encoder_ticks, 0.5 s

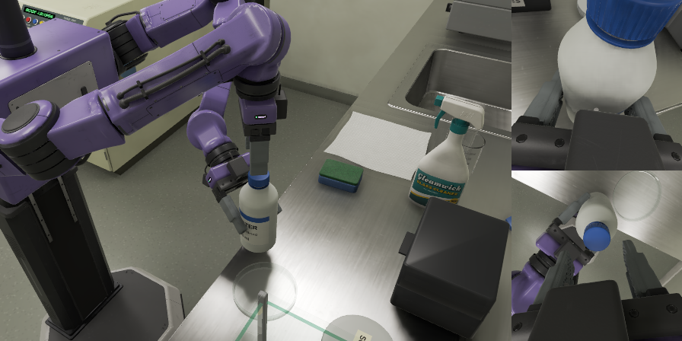R joints 106 -8 106 41 34 144 137, 559 48 252, -1 0 -100, 60 -80 0, 61. L joints 123 34 46 122 -144 -49 120, 563 50 98, 79 -36 -50, -41 -91 0, 71. Torso joints 753. Camera 851 -455 708, -38 66 -65, 86 50 0
3251,1955,3253,2510,2430,3685,3607,61,3451,2431,2576,3440,413,1492,3414,71,753

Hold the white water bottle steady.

3250,1953,3256,2510,2428,3680,3612,61,3452,2433,2577,3445,413,1490,3414,61,753
